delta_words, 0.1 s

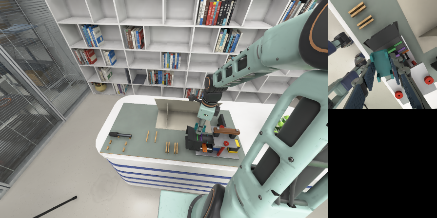R 190 539 387, 0 100 0, 39 0 92, 33. Base. Camera 787, 0 72 70, 100 0 0

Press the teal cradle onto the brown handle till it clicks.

R right 51 up 18 away 5 ccw 5 close 12 B500500500
